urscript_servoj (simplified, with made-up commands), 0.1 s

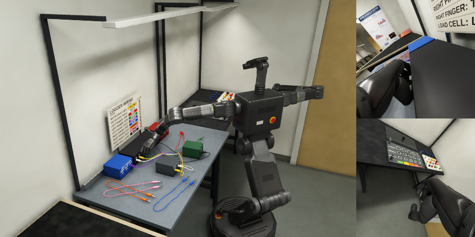R joints 72 90 -81 122 65 -51 36, 399 -386 1000, 0 0 -100, 100 8 0, 16, tips 17 25 106, 17 69 107, 6 44 74, -10 40 66, -22 39 60. L joints 74 71 -119 68 53 -85 153, 277 726 850, -7 39 -92, 66 -67 -34, 0, tips 12 -37 105, 19 -57 107, 6 -45 63, -10 -43 56, -22 -42 51. Torso joints 357. Base. Camera -1400 1127 1947, 84 -34 -43, -38 -93 -1
right: servoj([1.2635, 1.5746, -1.4083, 2.1238, 1.1275, -0.8816, 0.6231])
right: rq_move(212)
right: set_thumb([0.017, 0.025, 0.106])
right: set_index([0.017, 0.069, 0.107])
right: set_middle([0.006, 0.044, 0.074])
right: set_ring([-0.010, 0.040, 0.066])
right: set_little([-0.022, 0.039, 0.060])
left: servoj([1.2917, 1.2355, -2.0765, 1.1949, 0.9332, -1.4861, 2.6732])
left: rq_move(255)
left: set_thumb([0.012, -0.037, 0.105])
left: set_index([0.019, -0.057, 0.107])
left: set_middle([0.006, -0.045, 0.063])
left: set_ring([-0.010, -0.043, 0.056])
left: set_little([-0.022, -0.042, 0.051])
set_torso([0.357])
set_base([0.000, 0.000, 0.0000])

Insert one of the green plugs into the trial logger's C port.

right: rq_move(211)
right: set_middle([0.006, 0.044, 0.075])
right: set_little([-0.021, 0.039, 0.060])
left: servoj([1.2896, 1.2356, -2.0779, 1.1962, 0.9329, -1.4844, 2.6755])
left: rq_move(247)
left: set_thumb([0.013, -0.033, 0.105])
left: set_index([0.019, -0.059, 0.107])
left: set_middle([0.006, -0.044, 0.064])
left: set_ring([-0.010, -0.044, 0.055])
